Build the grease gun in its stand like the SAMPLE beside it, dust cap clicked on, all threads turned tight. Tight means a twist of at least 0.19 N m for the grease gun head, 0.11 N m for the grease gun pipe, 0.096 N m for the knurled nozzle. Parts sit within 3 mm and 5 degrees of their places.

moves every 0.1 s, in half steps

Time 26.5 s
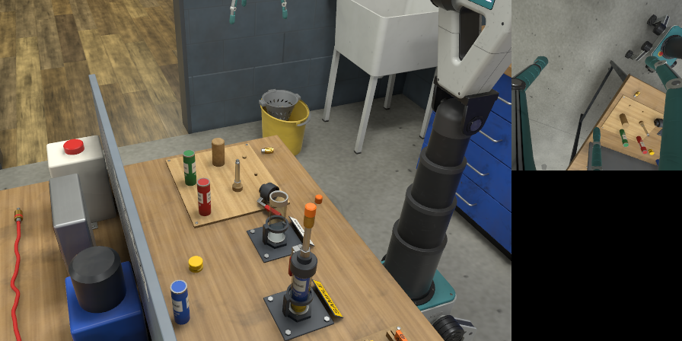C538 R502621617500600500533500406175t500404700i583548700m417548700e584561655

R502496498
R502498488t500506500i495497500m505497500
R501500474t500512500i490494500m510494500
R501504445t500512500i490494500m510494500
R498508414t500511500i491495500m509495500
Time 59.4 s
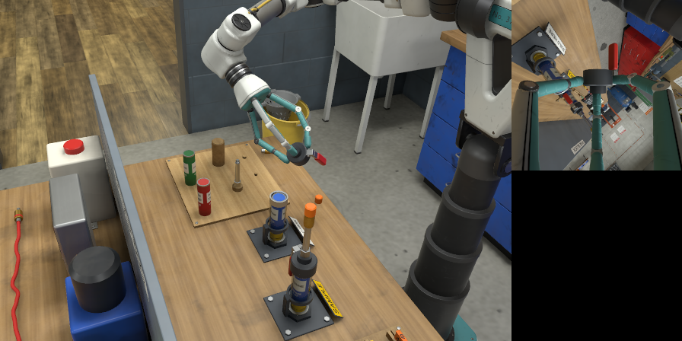C538 R526652471560554441555418482037t500470698i529518699m491505697e541592581

R464544419404438547500
R459542422406444546500e456586390
R461534434422458539500
R472522451443470529500i475481491m514493495
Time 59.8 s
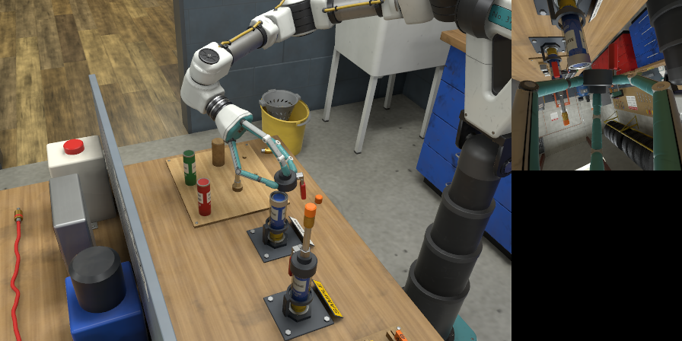C538 R519658458569538439569441541037t500470698i529518699m491505697e533606564

R485512472466484517500
hold
R501500496495498503500
hold
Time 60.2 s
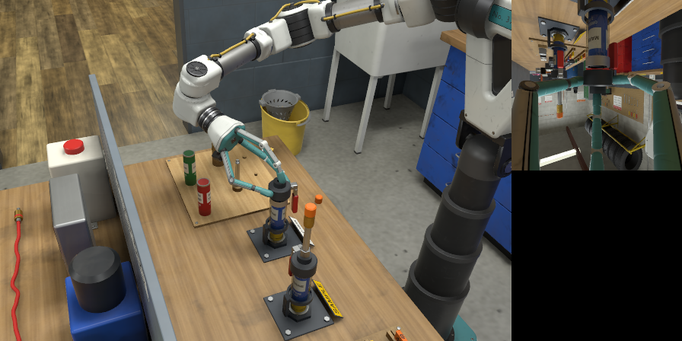C538 R517660455571534438570453555037t500470698i529518699m491506697e532609559

hold
R502498498503500503500
R502498498505500503500
R504504499505500505500
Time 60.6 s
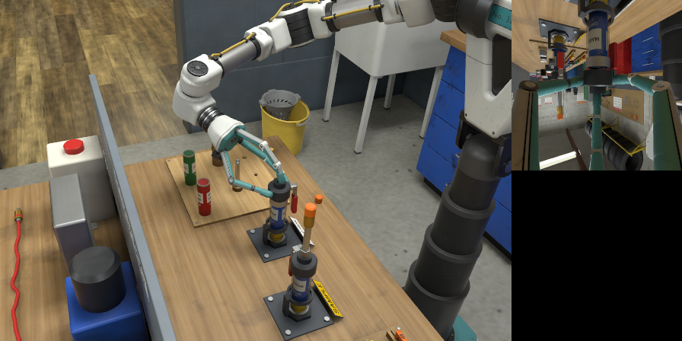C538 R517660455571535439570453554037t500470698i529518699m491506697e532609559

R504510499505500503500
R504514501503500503500
R502512500i474480490m513492495
hold
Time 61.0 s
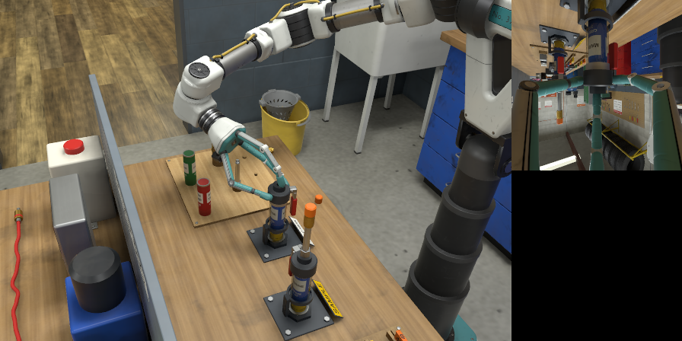C538 R517662455570538439571453553037t500470698i529517699m491506698e532609559

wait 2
R504500499t500510498i487490496m507496498
Rt500499500i500500501m501500500
Ri501500500m499500500
Rt500498500i501500500m499500500
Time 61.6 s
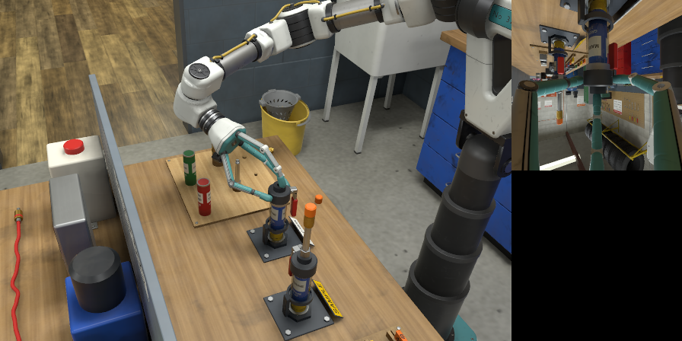C538 R517663455570537439571453553040t500468698i531519700m490507698e532610558

Rt500498500i501500499m499500499
Rt500498500i502501500m498501500
Rt500491500i507503500m488507500
Rt500492501m480511501
Rt500496501i503501500m482510501
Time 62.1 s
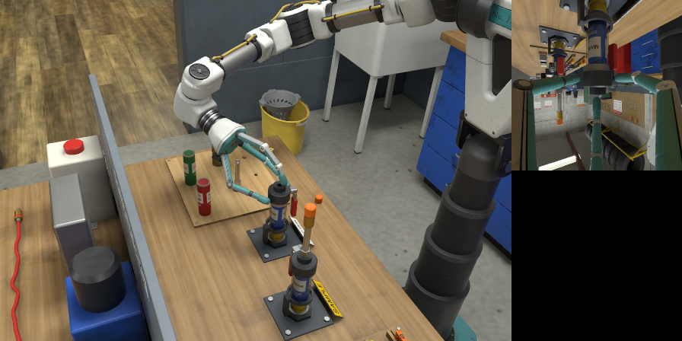C538 R517663455570538440571453553060t500459699i537522699m477514699e532610558

Rt500501501i499499500
R502494498503500505500t500503500i497498500
R504490499508500510500i497498500
R505482497518500520500t500501500
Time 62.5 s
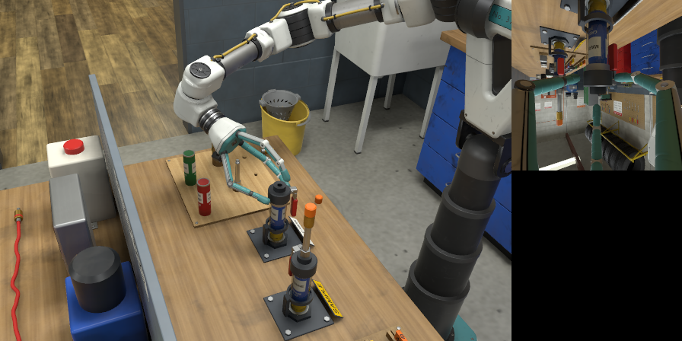C538 R517663455570540440571453552065t500461699i535520699m467519699e532609559

R507476495530500533500e494448527
R510468492539500545500e490432529
R512464490544500552500
R515464489547500557500
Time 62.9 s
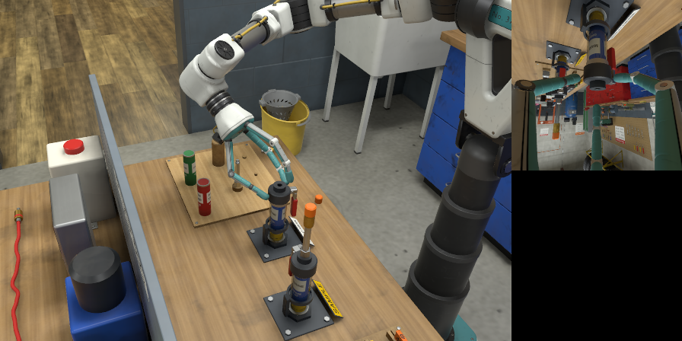C538 R517660455558564450581461544065t500461699i534520699m467519699e530600563

R515464489547502557500
R515470487550510554500
R515476489552524546500
R514486491556544536500
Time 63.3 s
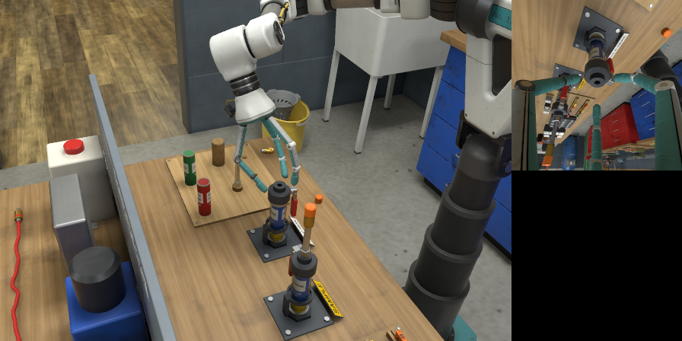C538 R518657455533590471592476531065t500461699i534520699m467519699e527591561

R512494492555566530500
R512500492550584525500
R509504494544598524500e478486450
R509504496537610520500e481492453
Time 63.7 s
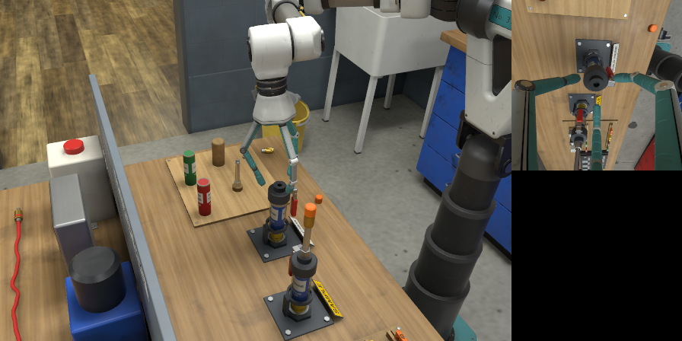C538 R518658455510599490598488485065t500461699i534520699m467519699e523588553

R507502495528622514500e486494462
R505500497519630508500
R502500498509638504500
R504504501504634501500t500502500i497499500m502499500
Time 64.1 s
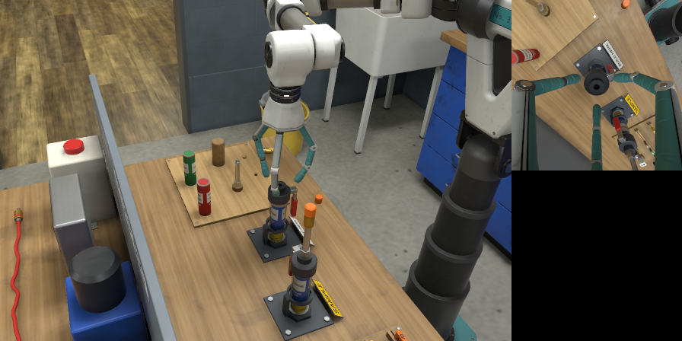C538 R517659455501600500565500424065t500461699i534520699m467519699e521588547

R504508499502626500500t500507499i491495499m509495499
R504518499500600500500t500502500i498499500m503499500
R502532498500568500500t500498500i502501500m498501500
R502538498500536500500i504502501
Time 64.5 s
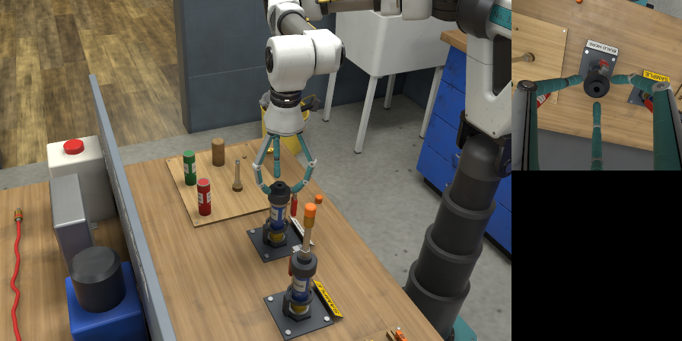C538 R518661455501600500510500400057t500464699i530518699m471517699e521591546

R502536500500516500500
R502524498
R502512498
hold
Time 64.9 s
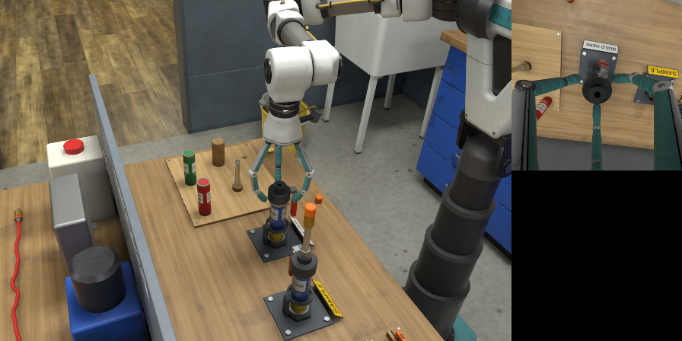C538 R517666455501600500502500400061t500463699i532519700m468518699e522594546

R504500499
hold
hold
Rt500505501i495497500m504498501
Rt500510501
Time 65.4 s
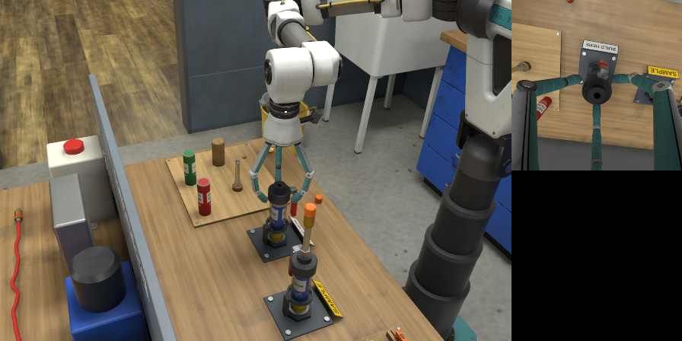C538 R518667455501600500503500400056t500466700i530517700m470517700e522594547

Rt500505500i495497500m504498500
Rt500504500i495497500m505497500
Rt500504499i496497499m505497499
Rt500513497i487492496m514492496
Rt500521494i476486492m523486492
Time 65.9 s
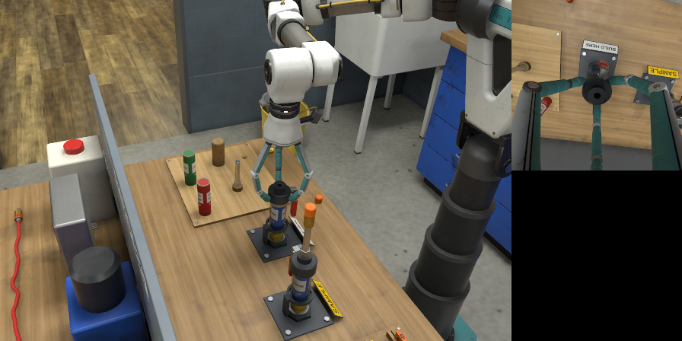C538 R518667455501600500503500400044t500472699i525515699m475515699e522594547

Ri476486492m524486492
R502498498500496500500t500518495i478487493m521487493
R502496498500490500500t500516496i481488494m519488494
R502496498500486500500t500514496i482489494m517489494e499490504
R502494498500484500500i483489495m517490495
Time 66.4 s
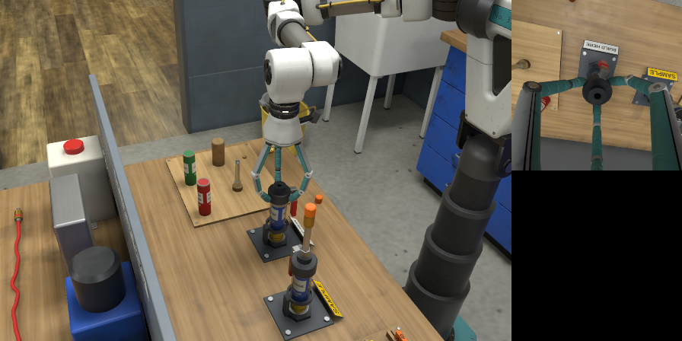C538 R518667455501600500507500400044t500473699i525515699m475515699e522594547

R502492498500486500500
R502490498500488502500
R502488498500490502500i483488494m518489494
hold
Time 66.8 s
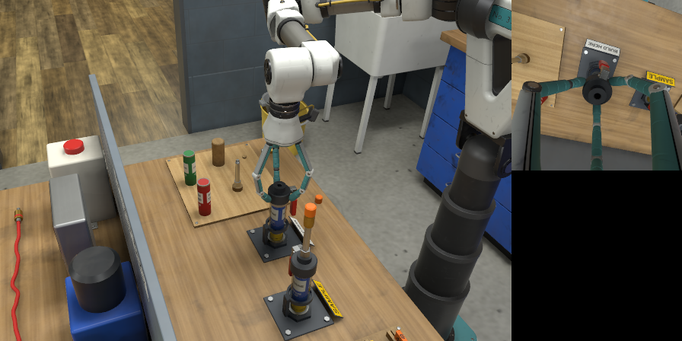C538 R518667455501600500514500401044t500473699i524516699m474515699e522593547

hold
hold
Rt500516496i481488493m519489494
hold
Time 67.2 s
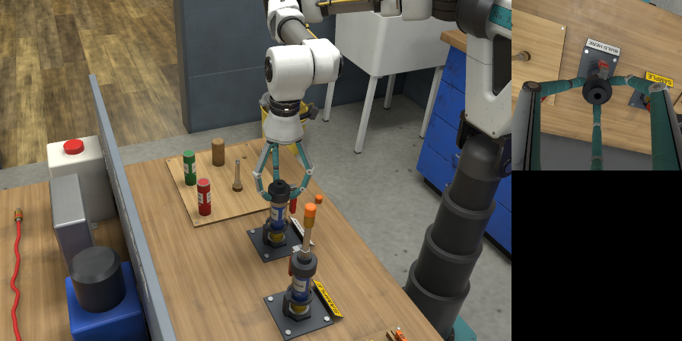C538 R517666455500600500515500401044t500473699i525515699m475515699e522592547

R504498499500492500500
R504494499500458500500
R502492500500418500500i480487494m520489494
R502492500502388500500
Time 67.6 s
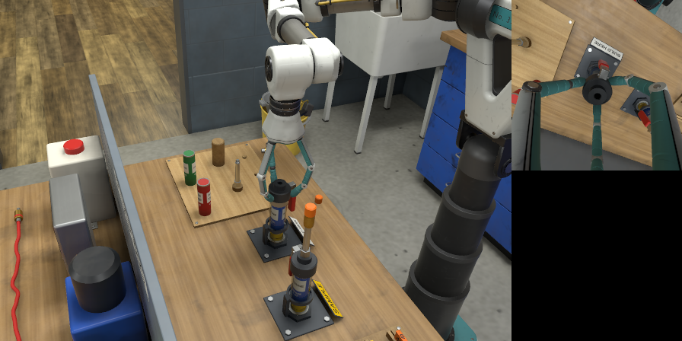C538 R518665455500600500533500406044t500473699i525515699m475515699e522592547

R502494500502374500500
R502496498502370500500e497482503
R502496498500368500500
R503496497500368500500
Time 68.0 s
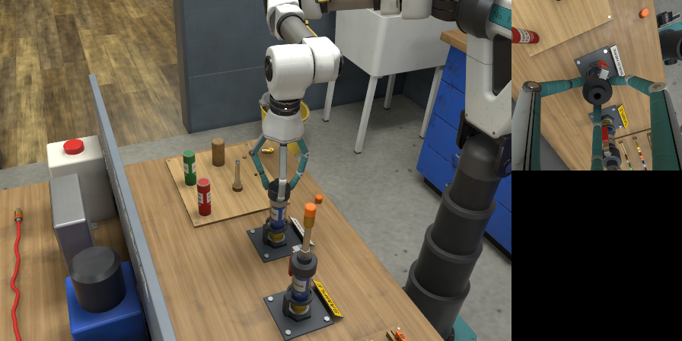C538 R517665455500600501591500459044t500473699i525515699m475516699e521589546

R504496499500372500500
R502496498500398500500
R502496498500428500500t500515496i480488493m518488494
R502496498500460500500
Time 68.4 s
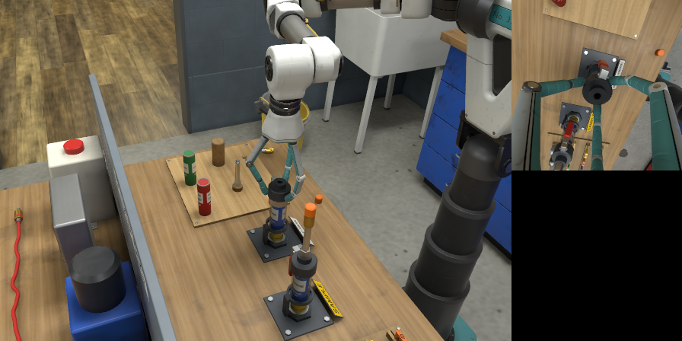C538 R517665455500600501599500514044t500473699i525515699m475515699e521588546

R504498499500480500500
Rt500516496m520488494
R504502499500496500500i480487493
R502508498i479487493m521488493
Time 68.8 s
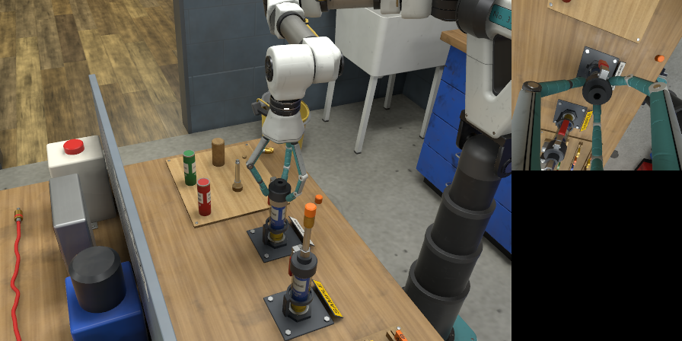C538 R517665455500600500598500520044t500473699i525515699m475515699e521588546

R502512498
R502510498i480488493m520488493
hold
hold
hold
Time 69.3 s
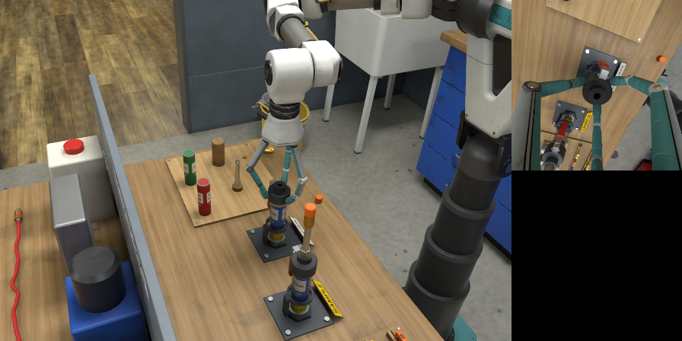C538 R517667455500600500598500520044t500473699i525515699m475515699e521589546

R502498498500548502500e501500504
R502498500500596502500i479487493m521488493
R504498501500636500500
R504498501500648500500
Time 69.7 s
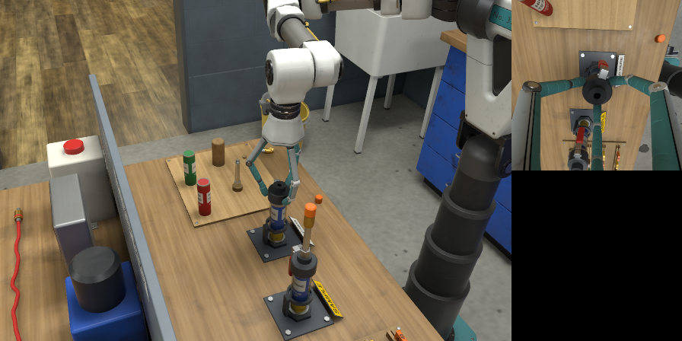C538 R517667455500600500598500480044t500473699i525514699m476515699e521590546

R502498500500652500500e505516505
R502498498500654500500
R504498499500654500500
R504498499500654500500
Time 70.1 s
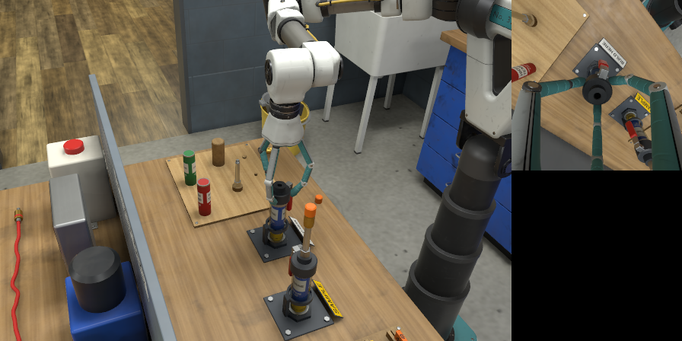C538 R517667455500600500549500413044t500473699i525514699m476515699e522593547

R504498499500654500500e505514507
R504498499500654500500t500517496i478489493m520486494
R504498499500652500500
R504498499500652500500
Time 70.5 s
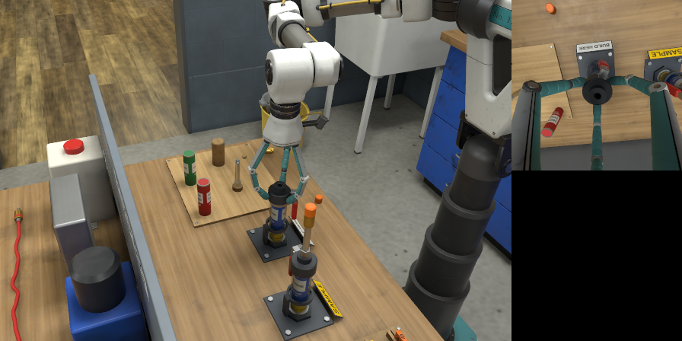C538 R518667456500600500475500403044t500473699i525515699m475515699e522595547

R502498498500652500500
R502500498500654500500t500516496i480488494m520488494e505516503
R502498498500654500500
R502498498500654500500
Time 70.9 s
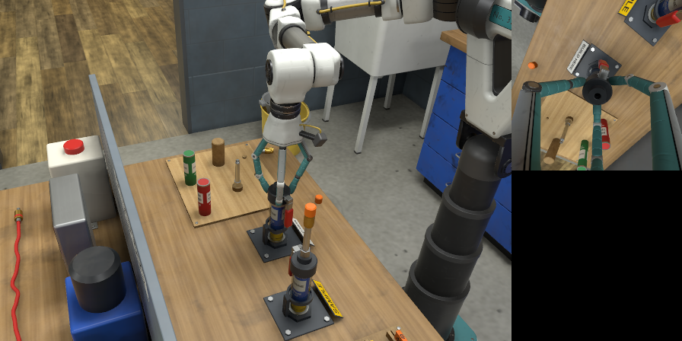C538 R518667455500600500406500466044t500473699i525515699m475515699e523599547

R502498498500654500500
R502498498500654500500t500515496i480490494m518488494
R502498498500654500500e507520504
R502498498500646500500
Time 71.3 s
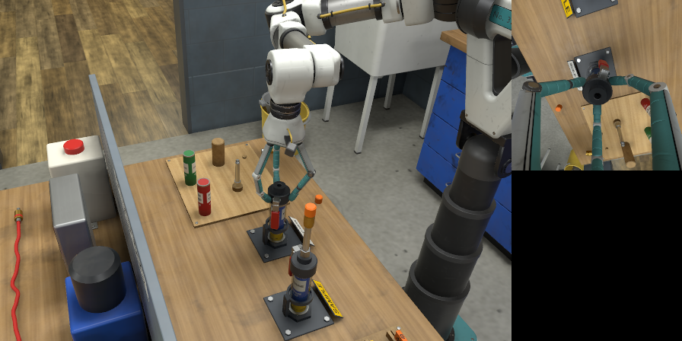C538 R518667455500600500413500549044t500473699i525515699m475515699e524603546

R502498498500614500500i479489494m519487494
R502500498500574500500t500511498i484492496m515490496
R502500498500538502500t500504499i495497499m505497499
R502500498500518502500t500499500i501500500m500501500
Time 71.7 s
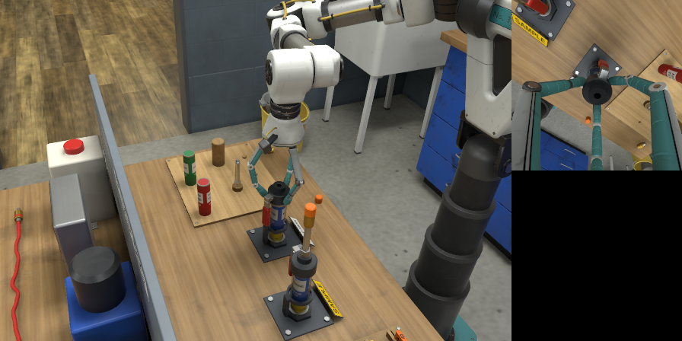C538 R518667455500600500449500586045t500472699i525515699m475515699e525605546

Rt500499500i501501500m499501500
R502500498500502500500t500499500i501501500m498501500
Rt500498500i501501500m498501500
Rt500495500i504502500m496502500
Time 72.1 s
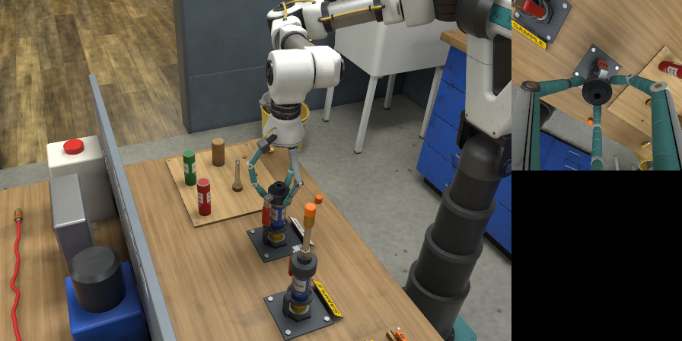C538 R518667455500600500452500588049t500470699i527516699m473517699e525605546

Rt500494500m497501500
Rt500496500
R502482500m499500500
R502456500
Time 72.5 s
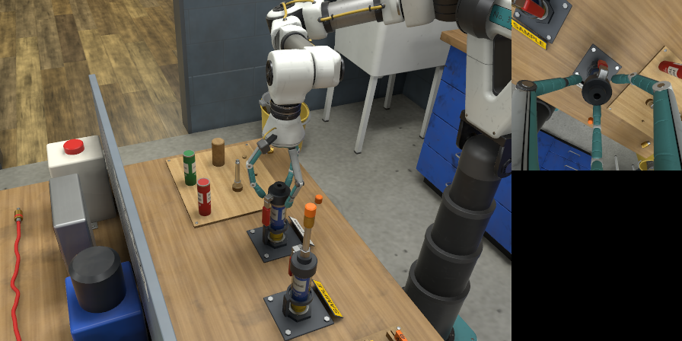C538 R518667455500600500452500588058t500464699i531518699m470518699e525605546

R502444500500476500500
R504458501500434500500
R502478498500392500500e493472505
R502492498500368500500e494476507
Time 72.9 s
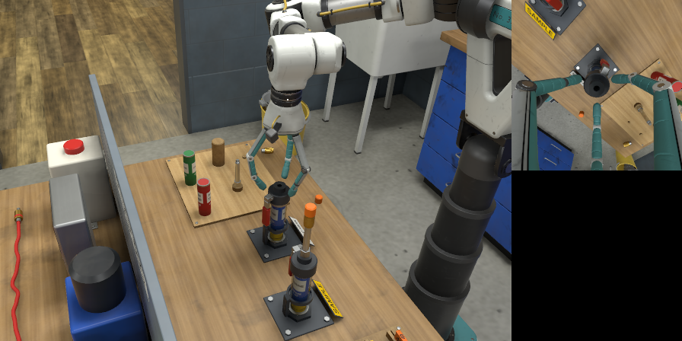C538 R518660455500600499429500571058t500464699i531518699m470518699e524601546

R502496498500360500500e495476505
R502498498500358500500
R502498498500358500500
R502498498500358500500
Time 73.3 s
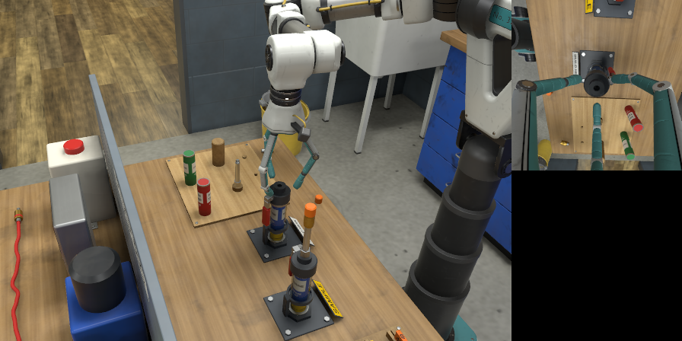C538 R517660455500600499400500499058t500464699i531518699m470518699e523598546

R502498498500358500500
R502498498500358500500e497482505
R504498499500356500500
R504498499500356500500
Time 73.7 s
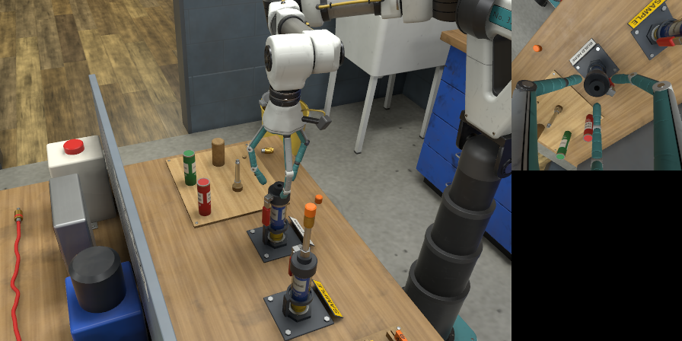C538 R517660455501600500431500427058t500464699i531518699m470518699e522595546

R504498499500356500500
R502498498500358502500
R502498498500358502500e499484506
R502496498500358500500
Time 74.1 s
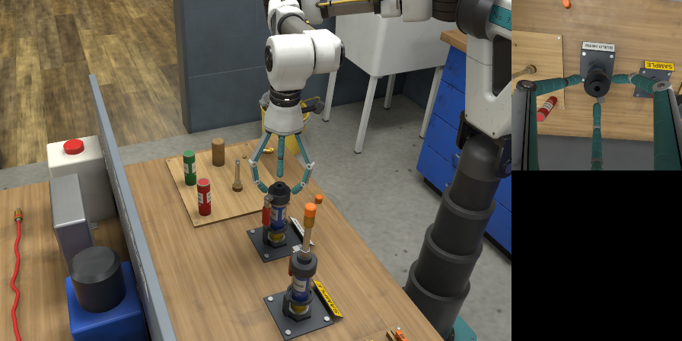C538 R518660455500600500505500400058t500464699i531518699m470518699e522593546

R502496498500356500500
R502498498500356500500
R502498498500356500500
R504498499500358500500e499484506
